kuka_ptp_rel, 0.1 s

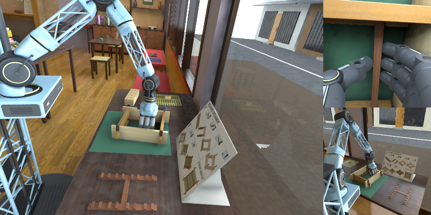R joints -21 46 -25 113 31 30 82, 652 -7 43, -3 -6 -100, -29 -95 7, 12, tips 0 -19 175, 30 16 178, 0 16 178, -30 16 178. Torso joints 543. Camera 479 -937 663, 23 86 -45, 97 -21 9

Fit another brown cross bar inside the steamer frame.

GRIP(18.1)
SET_thumb({thumb_x 0.0, thumb_y -4.6, thumb_z 0.8})
SET_index({index_x 0.0, index_y 4.8, index_z 0.9})
SET_middle({middle_x 0.0, middle_y 4.9, middle_z 0.9})
SET_ring({ring_x 0.0, ring_y 5.0, ring_z 0.9})
